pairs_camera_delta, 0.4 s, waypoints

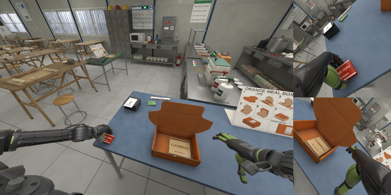R 346 262 428, 0 80 60, -6 -60 80, 96, tips 15 -36 106, 21 130 107, 4 130 108, -13 131 104, -31 125 83. L -264 269 656, 1 79 61, -34 58 -74, 53, tips 15 -10 124, 21 -77 126, 4 -77 125, -13 -77 122, -28 -74 109. Base. Camera 626, 0 -79 -61

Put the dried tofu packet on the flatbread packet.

R: position x=-1 y=-1 z=+1 thumb thumb_x=+0 thumb_y=+0 thumb_z=+1 index index_x=+0 index_y=-1 index_z=+0 middle middle_x=+0 middle_y=+0 middle_z=+0 ring ring_x=+0 ring_y=+0 ring_z=+0 little little_x=+0 little_y=+0 little_z=+0 | L: position x=-2 y=-51 z=-38 rotation rx=+0.0 ry=-0.2 rz=+0.1 grip=-15 thumb thumb_x=+1 thumb_y=-26 thumb_z=-4 index index_x=+0 index_y=+15 index_z=-2 middle middle_x=+0 middle_y=+6 middle_z=-1 ring ring_x=+0 ring_y=+4 ring_z=-1 little little_x=+0 little_y=+0 little_z=+0 | base forward=+0 left=+0 turn_left=+0.0
